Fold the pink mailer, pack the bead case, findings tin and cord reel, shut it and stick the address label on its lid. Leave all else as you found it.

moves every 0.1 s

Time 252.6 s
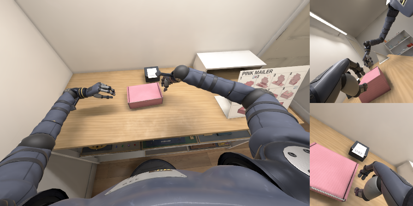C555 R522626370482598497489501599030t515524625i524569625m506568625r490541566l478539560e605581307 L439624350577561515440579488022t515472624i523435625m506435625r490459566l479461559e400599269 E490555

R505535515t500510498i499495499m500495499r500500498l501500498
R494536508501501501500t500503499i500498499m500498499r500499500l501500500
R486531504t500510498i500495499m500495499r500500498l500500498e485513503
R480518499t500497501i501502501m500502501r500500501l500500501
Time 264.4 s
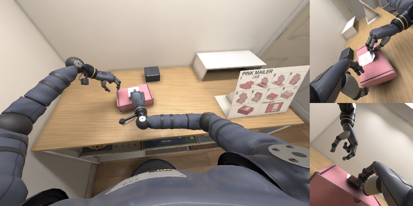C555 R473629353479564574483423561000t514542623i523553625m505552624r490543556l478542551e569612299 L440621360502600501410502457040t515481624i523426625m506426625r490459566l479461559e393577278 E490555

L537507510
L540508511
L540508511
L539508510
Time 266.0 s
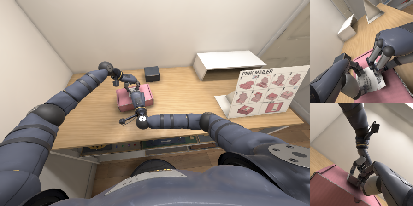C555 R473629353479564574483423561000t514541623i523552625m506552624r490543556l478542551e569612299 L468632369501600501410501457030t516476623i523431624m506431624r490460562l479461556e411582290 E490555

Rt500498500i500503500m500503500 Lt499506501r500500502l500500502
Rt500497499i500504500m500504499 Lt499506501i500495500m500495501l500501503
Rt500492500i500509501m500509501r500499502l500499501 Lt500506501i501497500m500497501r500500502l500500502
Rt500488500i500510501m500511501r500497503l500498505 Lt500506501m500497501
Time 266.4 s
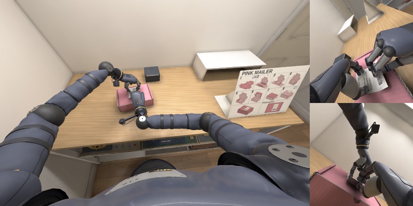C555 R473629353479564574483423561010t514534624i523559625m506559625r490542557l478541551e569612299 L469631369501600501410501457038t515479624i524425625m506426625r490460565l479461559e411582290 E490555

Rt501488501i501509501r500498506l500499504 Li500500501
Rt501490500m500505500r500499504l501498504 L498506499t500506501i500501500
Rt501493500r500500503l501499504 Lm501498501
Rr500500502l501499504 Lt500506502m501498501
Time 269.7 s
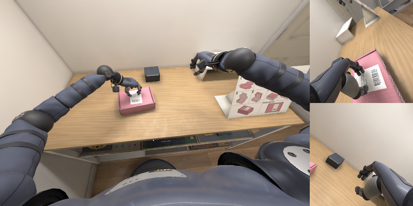C555 R559582359491595530482469593024t515528624i524566626m507567625r490540566l479539559e635559278 L472628356501600501410501456038t515479624i524426626m506426625r490460566l479461559e402583284 E490555

R548482508489501498500 L503507489
R549483508489501498500 L501512495
R550485508490501498500 L500512499
R550489508489502498500
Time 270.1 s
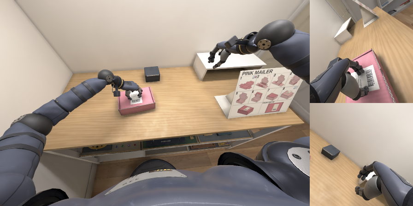C555 R581575361494599515483484597024t515528624i524566626m507567625r490540566l479539559e638553271 L473632353501600501410502456040t515481624i524426625m507426625r490460566l478461559e401585282 E490555

R551493509489502497500 L498495499
R551497510489501497500 L494478498t500500501m500500501
R551499509489501497500 L484467496
R552500508489502497500 L471471490
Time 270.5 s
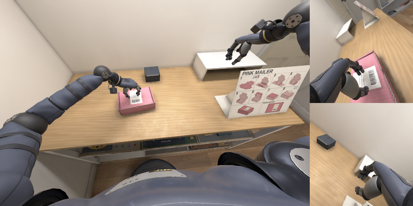C555 R603573364498600498485501599024t515528624i524566626m507567625r490540566l479539559e638553272 L470624351501600501410502456040t515481624i524425625m507426626r490460566l478461559e398581280 E490555

R552501508489502497500 L461480486
R551501508489502497500 L458485486
R551502509489501497500e490498523 L457488486
R552502510489501497500 L458488486
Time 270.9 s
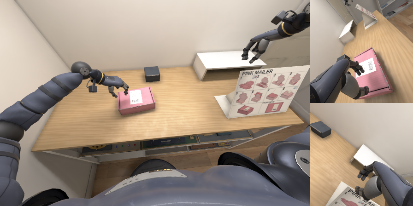C555 R626573367500598482487518597024t515528624i524566626m507567625r490540566l479539559e634554281 L453616346501600501410502456040t515481625i524425625m507426626r490460566l478461559e387577271 E490555

R551502509490502497500 L460489486
R545502507490502497500 L463489487
R539502506491501497500 L465490488
R523501504 L463490488
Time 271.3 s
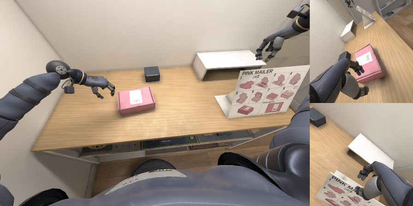C555 R645574370502594467489533594024t515528624i524566626m507567625r490540566l479539559e625549295 L436612340501600501410502456040t515481625i524425625m507426626r490460566l478461559e379573261 E490555

R508500502 L462489488
L475492491
L491497496
hold
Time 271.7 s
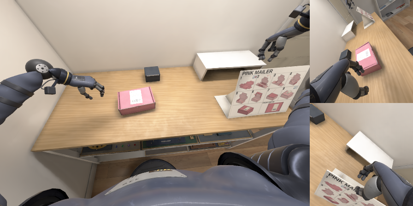C555 R648574371503594467490534594024t515528624i524566626m507567625r490540566l479539559e624548297 L426608337502600501410502456040t515481625i524425625m507426626r490460566l478461559e376571255 E490555

R501501501 L501501501
hold
hold
hold
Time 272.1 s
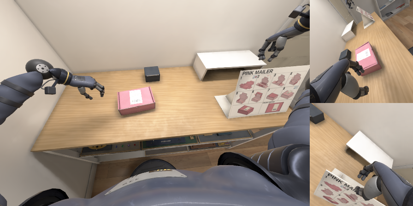C555 R648574370503594466490534594024t515528624i524566626m507567625r490540566l479539559e624548296 L426609336501600501410502456040t515481625i524425625m507426626r490460566l478461559e376571255 E490555

R500499499
hold
hold
hold
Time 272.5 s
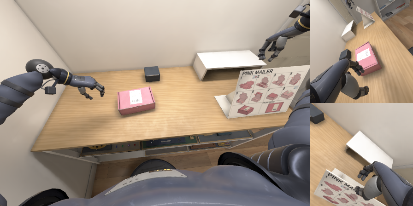C555 R648574370503594467490534594024t515528624i524566626m507567625r490540566l479539559e624548296 L426609336501600501410501456040t515481625i524425625m507426626r490460566l478461559e376571255 E490555

L521507503
L542514507500501500500
L552517508500502500500
R501501501499500500500 L552517508
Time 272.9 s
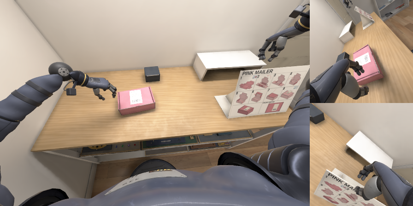C555 R648574370503594466490534594024t515528624i524566626m507567625r490540566l479539559e624548296 L443614339501600500409501458040t515481625i524425625m507426626r490460566l478461559e380574262 E490555

L551517508500501500500
L550517508500502500500
L550516509
L549518510
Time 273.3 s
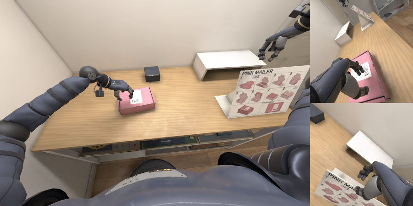C555 R648574370503594466490534593024t515528624i524566626m507567625r490540566l479539559e624548296 L465622343501600500409501460040t515481625i524426625m507426626r490460566l478461559e390580273 E490555

L544523509
L536527508e523512515
L520523505
L506516501
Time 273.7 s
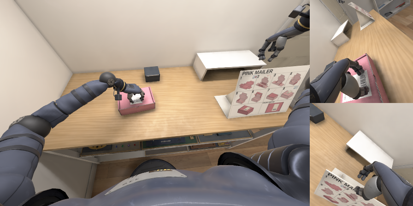C555 R648574370503594466490534593024t515528624i524566626m507567625r490540566l479539559e624548296 L477631346501600500408501460040t515481625i524425625m507426626r490460566l478461559e400585280 E490555

L499508499
Lm500499500
hold
L499504499
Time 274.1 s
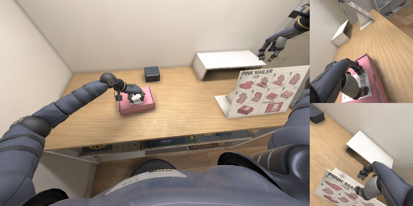C555 R648574370503594466490534593024t515528624i524566626m507567625r490540566l479539559e624548297 L477632346501600501409501459040t515481625i524425625m507426625r490460566l478461559e400586281 E490555

L499494499
L497481499t501499499
L488467497
L476463494
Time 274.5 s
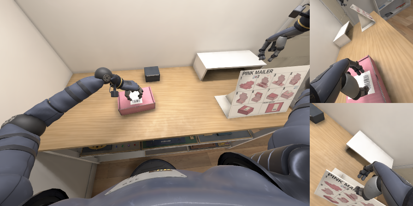C555 R648574370503594466490534593024t515528624i524566626m507567625r490540566l479539559e624548296 L475624345501600501409501460040t515480624i524425625m507426625r490460566l478461559e398582280 E490555

L464471490t500501500
L456482489
L453489488
L453490488
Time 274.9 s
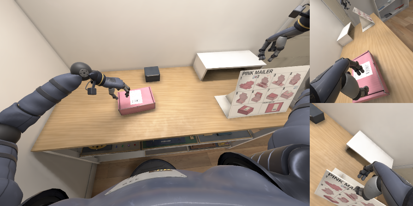C555 R648574370503594466490534593024t515528624i524566626m507567625r490540566l479539559e624548296 L458615341501600501409502459040t515481624i524425625m507426625r490460566l478461559e387577271 E490555

L453489488
L453489488
L453489488
L456490489
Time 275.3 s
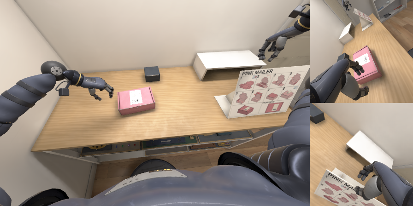C555 R648574370503594466490534593024t515528624i524566626m507567625r490540566l479539559e624548297 L435610335501600501409502460040t515481624i524425625m507426625r490460566l478461559e378573259 E490555

L472494493
hold
L500500500
L501500500500500500500
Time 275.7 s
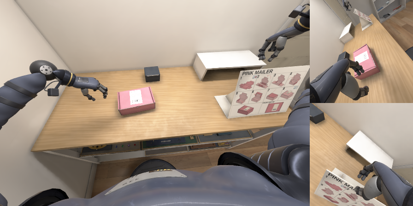C555 R648574370503594466490534593024t515528624i524566626m507567625r490540566l479539559e624548296 L430609334501600501409501460040t515481624i524425625m507426625r490460566l478461559e376572255 E490555

hold
R500501498t500496500i500504500m500504500
R504509494
R509519491500499500500
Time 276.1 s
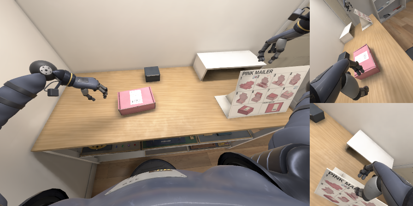C555 R649577369504594466490534593030t515524624i524569626m507570625r490540566l479539559e625549295 L430609334502600501409502460040t515481624i524425625m507426625r490460566l478461559e376572255 E490555

R511525489
R509525489500499500500
R506525489
R504524491
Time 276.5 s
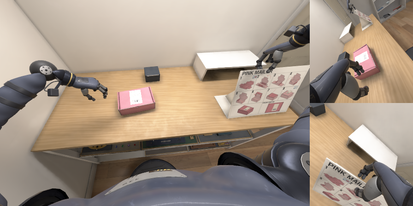C555 R652588364504594466489535593032t515524624i524570626m507571625r490540566l479539559e630554288 L430609334502600501409502460040t515481624i524425625m507426625r490460566l478461559e376572255 E490555

R503515494
R501505498
hold
hold
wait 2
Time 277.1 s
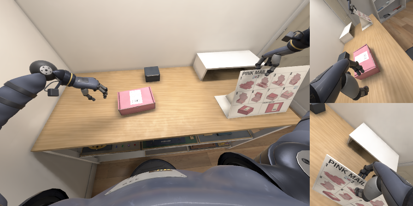C555 R653590363504594466489535593032t515524624i524570626m507571625r490540566l479539559e631556286 L430609334502600501409502460040t515481624i524425625m507426625r490460566l478461559e376572255 E490555

R500500501
R500501501
R500501501500499500500
hold
